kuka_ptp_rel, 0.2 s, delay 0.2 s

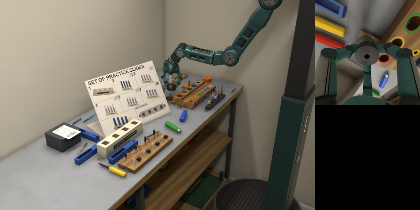R joints -14 22 77 -13 -60 -161, 562 99 88, 0 -1 -100, -100 4 0, 43, tips 0 -30 152, 25 15 152, -26 15 152. Torso joints 845. Base. Camera -438 1646 922, 52 -72 -46, -82 -57 -2

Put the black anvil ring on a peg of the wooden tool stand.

PTP_REL {A1 -0.06, A2 0.11, A3 -0.23, A4 0.07, A5 0.15, A6 -0.14}
GRIP(27.9)
